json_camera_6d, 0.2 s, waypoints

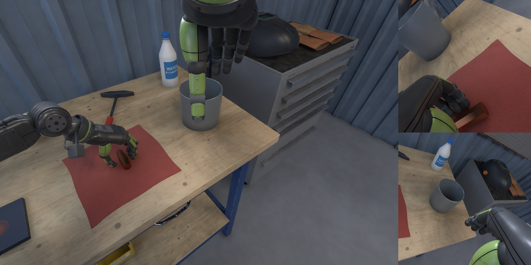R 7 -64 292, 0 73 69, 15 -68 72, 96, tips 15 -12 123, 21 106 124, 4 106 125, -13 107 122, -28 104 102. L -225 78 623, 0 73 69, -81 40 -43, 40, tips 15 -20 124, 21 -75 125, 4 -74 125, -12 -75 122, -27 -77 109. Camera 502, 0 -73 -69
{"right": {"position": [0.007, -0.064, 0.292], "rotation": [-0.989, -0.101, 0.105, 0.146, -0.678, 0.720], "gripper": 0.096, "thumb": [0.015, -0.012, 0.123], "index": [0.021, 0.106, 0.124], "middle": [0.004, 0.106, 0.125], "ring": [-0.013, 0.107, 0.122], "little": [-0.028, 0.104, 0.102]}, "left": {"position": [-0.225, 0.078, 0.623], "rotation": [0.589, 0.557, -0.586, -0.808, 0.404, -0.428], "gripper": 0.040, "thumb": [0.015, -0.020, 0.124], "index": [0.021, -0.075, 0.125], "middle": [0.004, -0.074, 0.125], "ring": [-0.012, -0.075, 0.122], "little": [-0.027, -0.077, 0.109]}}

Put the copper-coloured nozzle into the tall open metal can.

{"right": {"position": [0.007, -0.064, 0.293], "rotation": [-0.989, -0.101, 0.104, 0.145, -0.679, 0.720], "gripper": 0.096, "thumb": [0.015, -0.012, 0.123], "index": [0.021, 0.106, 0.124], "middle": [0.004, 0.106, 0.125], "ring": [-0.013, 0.107, 0.122], "little": [-0.028, 0.104, 0.102]}, "left": {"position": [-0.225, 0.078, 0.623], "rotation": [0.589, 0.557, -0.586, -0.808, 0.404, -0.428], "gripper": 0.031, "thumb": [0.015, -0.024, 0.124], "index": [0.021, -0.070, 0.125], "middle": [0.004, -0.069, 0.125], "ring": [-0.012, -0.070, 0.122], "little": [-0.027, -0.072, 0.109]}}
